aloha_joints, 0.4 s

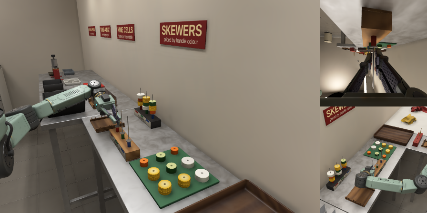R joints -83 81 77 66 37 105 -93, 657 277 99, 10 -90 -41, 99 11 -1, 9. Torso joints 586. Camera 359 -573 489, 50 79 -35, 84 -54 0
[-1.443, 1.419, 1.341, 1.146, 0.642, 1.830, -1.623, 0.07, 0.586]

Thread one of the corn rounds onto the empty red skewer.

[-1.443, 1.419, 1.340, 1.147, 0.642, 1.829, -1.621, 0.45, 0.586]
